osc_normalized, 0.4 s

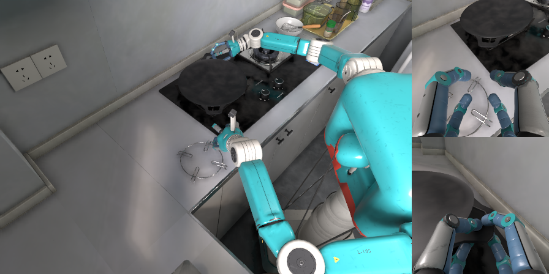R 508 -661 76, 93 24 -28, 3 -81 -59, 3, tips 0 -6 116, 12 0 120, 0 11 120, -7 0 118. L 497 -139 143, 22 -79 -58, -66 -56 50, 42, tips 0 28 123, 27 0 123, 0 -28 123, -27 0 123. Camera 573 459 884, -2 -62 -79, -100 2 2

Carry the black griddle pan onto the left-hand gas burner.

[0.000, 0.000, 0.000, 0.000, 0.000, 0.000, 1.00, 0.000, 0.000, 0.000, 0.007, 0.000, 0.005, 0.000, 0.000, 0.000, 0.000, 0.000, 0.000, -0.033, 0.385, 0.117, -0.002, -0.004, -0.041, 0.33, 0.000, 0.000, 0.000, 0.000, 0.000, 0.000, 0.000, 0.000, 0.000, 0.000, 0.000, 0.000]
